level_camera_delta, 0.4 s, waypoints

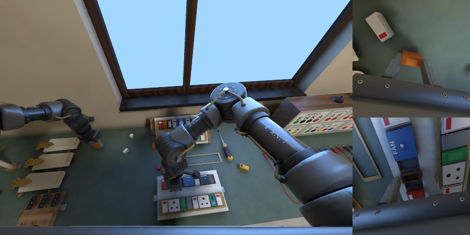R -6 645 177, 0 100 0, 11 0 -99, 50. L -468 670 391, 0 100 0, 98 0 -17, 43. Base. Head 0 48. Camera 707, 0 74 67, 100 0 0

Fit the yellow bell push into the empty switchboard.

R539477509500487500510 L563446470499521500496 B500500500 E500500
